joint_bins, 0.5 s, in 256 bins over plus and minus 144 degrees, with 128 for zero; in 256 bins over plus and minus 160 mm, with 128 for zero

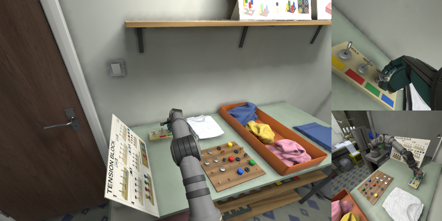R joints -1 57 -19 55 26 34 -15, 698 -81 862, 0 0 -100, 99 -12 0, 21, tips 11 22 104, 20 56 105, 5 56 105. Torso joints 490. Base. Camera 26 135 1482, 80 -22 -56, -27 -96 0

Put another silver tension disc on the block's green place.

128 130 129 128 128 126 128 20 129 127 128 128 128 128 128 128 128 128 128 128 128
